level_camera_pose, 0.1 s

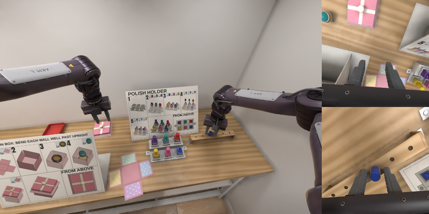R 289 629 460, 0 100 0, -94 0 35, 34. L -283 484 434, 0 100 0, 95 0 31, 40. Base. Camera 698, 0 68 74, 100 0 0
R572657365500600500406500535034 L429621358500600500595500531040 B500500500

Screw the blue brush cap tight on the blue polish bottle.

R572657365500600500406500535000
